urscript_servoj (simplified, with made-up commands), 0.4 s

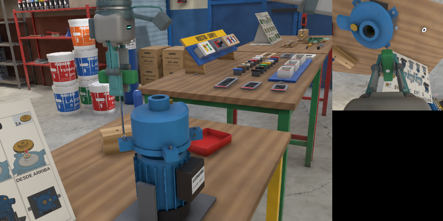R joints -15 102 202 202 1 -101 2, 872 222 312, 2 2 -100, -23 97 2, 20. Torso joints 613. Base. Camera 490 680 451, 50 -81 -31, -86 -51 -5
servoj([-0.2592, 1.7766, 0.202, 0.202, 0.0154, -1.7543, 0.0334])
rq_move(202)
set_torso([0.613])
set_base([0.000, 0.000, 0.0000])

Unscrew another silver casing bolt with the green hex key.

servoj([-0.2690, 1.7761, 0.203, 0.203, -0.0138, -1.7535, 1.1303])
rq_move(226)
set_base([0.000, 0.000, -0.0001])
